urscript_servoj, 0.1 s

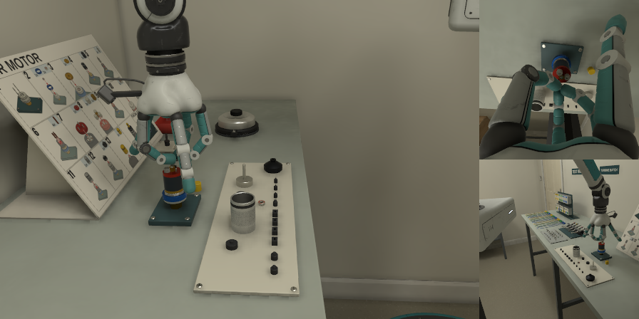R joints -38 57 83 0 40 155, 537 379 947, 0 0 -100, -46 -89 0, 3, tips 0 -9 132, 97 -32 142, 7 7 132, -7 8 133, -95 -31 142. Torso joints 861. Camera 161 889 1212, 42 -82 -39, -90 -44 -3
servoj([-0.6698, 1.0021, 1.4442, 0.0026, 0.6972, 2.7140])
rq_move(250)
set_thumb([0.000, -0.009, 0.132])
set_index([0.097, -0.032, 0.142])
set_middle([0.007, 0.007, 0.132])
set_ring([-0.007, 0.008, 0.133])
set_little([-0.095, -0.031, 0.142])
set_torso([0.861])

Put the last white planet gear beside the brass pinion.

servoj([-0.6700, 1.0059, 1.4430, 0.0040, 0.6901, 2.7135])
rq_move(255)
set_thumb([0.000, -0.007, 0.130])
set_index([0.101, -0.033, 0.138])
set_middle([0.004, 0.006, 0.130])
set_ring([-0.004, 0.006, 0.130])
set_little([-0.094, -0.030, 0.143])
